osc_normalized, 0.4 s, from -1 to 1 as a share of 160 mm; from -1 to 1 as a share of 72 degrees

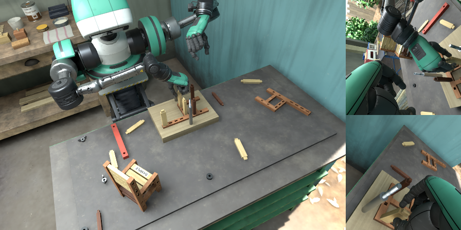R 405 194 135, 2 -2 -100, 4 100 -2, 10, tips 15 29 124, 16 65 126, 6 43 73, -10 40 65, -21 39 58. L 426 293 314, 46 12 -88, -26 96 -1, 22, tips 15 -21 124, 15 -73 126, 6 -43 74, -10 -40 66, -22 -39 60. Base. Camera 1126 -80 843, -64 21 -74, 40 91 -9

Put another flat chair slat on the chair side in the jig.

[-0.011, -0.109, 0.308, -0.007, -0.019, -0.079, 0.55, 0.000, -0.051, 0.000, -0.002, 0.047, -0.001, 0.001, -0.001, 0.011, 0.000, 0.000, 0.000, 0.000, 0.000, 0.000, 0.000, 0.000, 0.000, 0.000, 0.000, 0.000, 0.54, 0.000, 0.000, 0.000, 0.000, 0.000, 0.000, 0.000, 0.000, 0.000, 0.000, 0.000, 0.000, 0.000, 0.000, 0.000, 0.000, 0.000, 0.000]
